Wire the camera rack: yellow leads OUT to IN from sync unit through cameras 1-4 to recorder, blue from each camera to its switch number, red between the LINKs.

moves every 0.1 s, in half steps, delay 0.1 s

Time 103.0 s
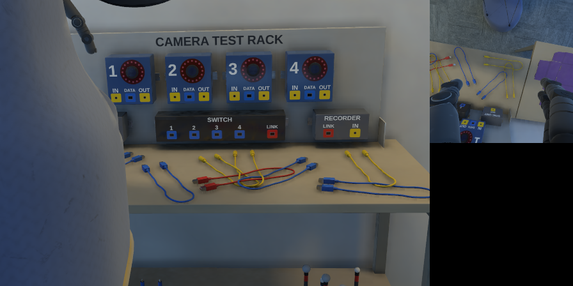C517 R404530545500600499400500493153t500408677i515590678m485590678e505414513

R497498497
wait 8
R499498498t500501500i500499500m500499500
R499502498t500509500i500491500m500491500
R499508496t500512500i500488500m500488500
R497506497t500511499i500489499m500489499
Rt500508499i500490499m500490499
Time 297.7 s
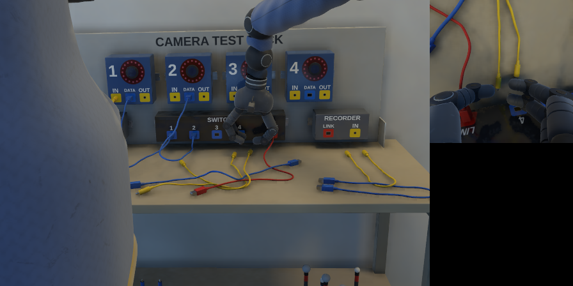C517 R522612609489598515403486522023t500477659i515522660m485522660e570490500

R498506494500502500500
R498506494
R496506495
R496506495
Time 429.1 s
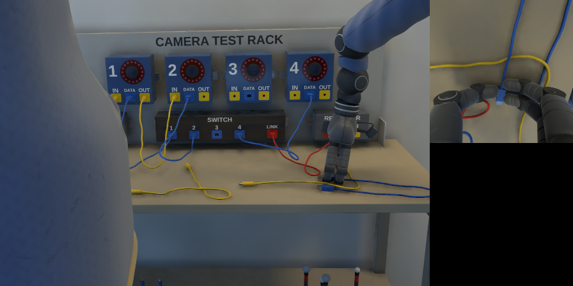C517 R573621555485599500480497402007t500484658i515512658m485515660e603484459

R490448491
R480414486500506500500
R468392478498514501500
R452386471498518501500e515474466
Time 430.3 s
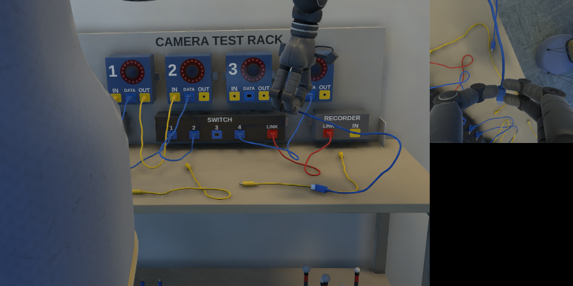C517 R540568539486599505443496418007t500484658i515512659m485515660e609472443

R398424475497530503500
R396430481497530503500
R391434485497528503500e471464552
R388436488496528501500e466458561
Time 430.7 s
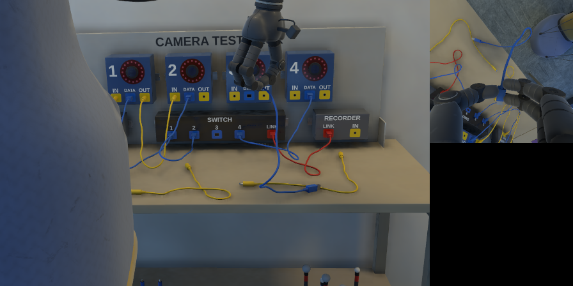C517 R519553534486599507427495432007t500484658i515512659m485515660e606467449

R387438491498526501500i500486492m500483491e461458565
R387440491499526503500e456460564
R387442491499524503500e454452563
R393446490499520503500e448430555
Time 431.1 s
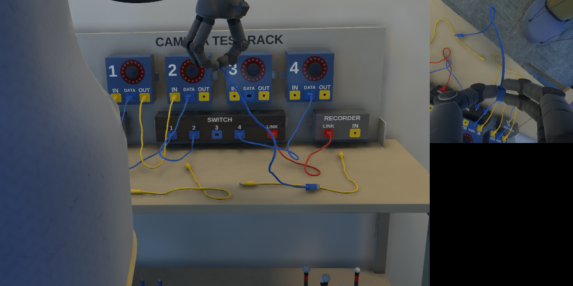C517 R496541533487599509415494448007t500484658i515511659m485515660e597457463

R400448492499516503500e443406542
R422458492499510503500e455414522
R446470493e468438511
R474484495499502503500e487472501
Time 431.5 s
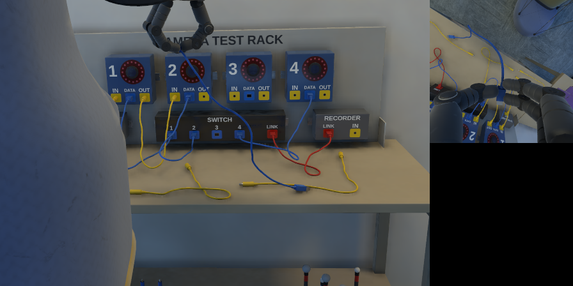C517 R477532531488599510410493457007t500484658i515511659m485515660e585438474

hold
R499498498
hold
hold
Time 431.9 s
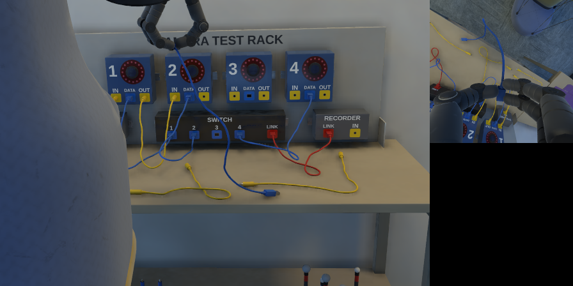C517 R476531531487599510410492458007t500484658i515511659m485515660e583434474

hold
hold
R497498497
hold
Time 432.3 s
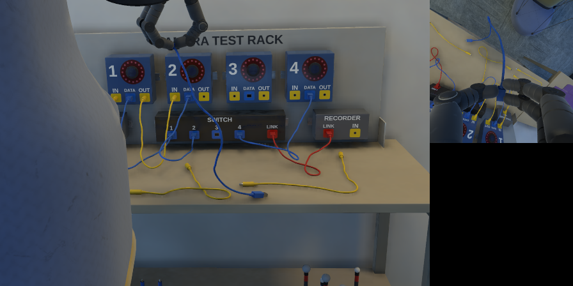C517 R475530531487599510410492458007t500484658i515511659m485515660e583434474

hold
hold
hold
hold
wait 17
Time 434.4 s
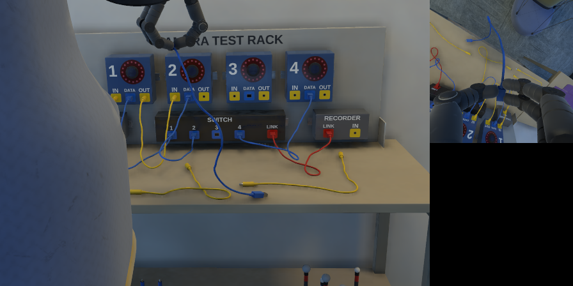C517 R475531531487599510410492458007t500484658i515511659m485515660e583434474

hold
hold
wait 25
R505512517e500502500
R515528539e500508504
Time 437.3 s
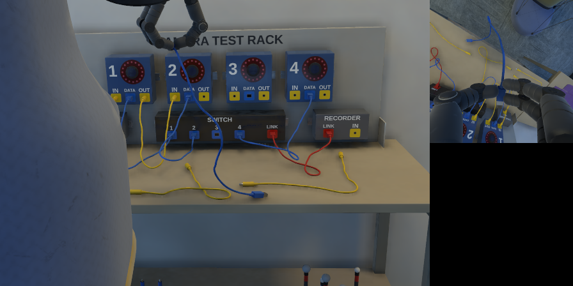C517 R475531531487599510410492458007t500484658i515511659m485515660e583434474

R525548563500504500500e499522513
R532562582502508499500
R535570589502512499500
R536568591502514499500
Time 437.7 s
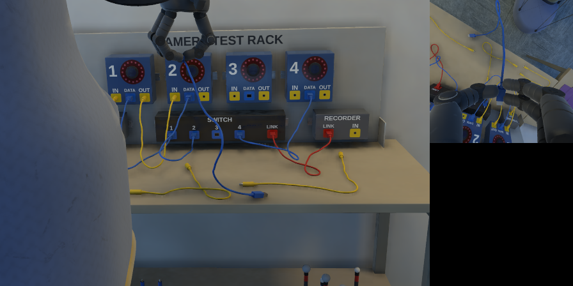C517 R480541544487599509409492460007t500484658i515511659m485515660e581437478

R536566591502516499500e488536530
R535564594504518499500e485532532
R533558596504518499500e478532537
R533556601504520499500e473534541
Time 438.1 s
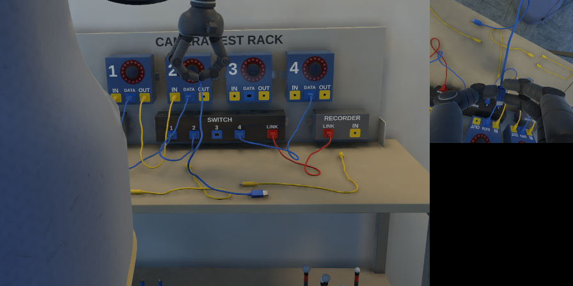C517 R488556565488599510405492471007t500484659i515511659m485515660e577444485

R530550604504520500500e464532546
R523550603504518500500e462534547
R518568585504516499500e462544547
R513594561502516499500e469558542
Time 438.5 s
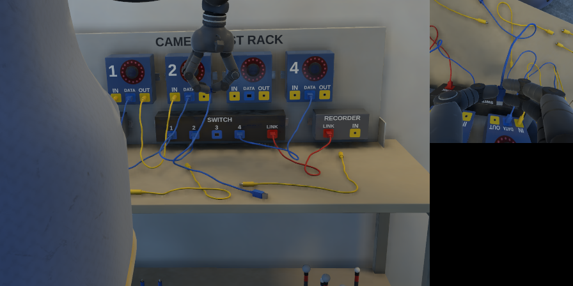C517 R495568587490599512402492484007t500484659i515511659m485515660e570450495

R507610534504516499500e477566535
R502616516504514499500e481566529
R500616515504508500500
R499608526503504501500
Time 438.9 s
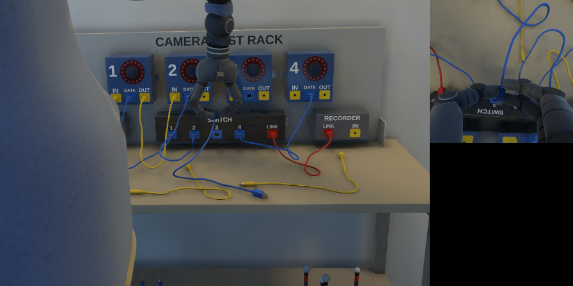C517 R497591596492599513400493495007t500484659i515511659m485515660e564462503

R499576541
R497540553
R499512548e465516525
R499502530
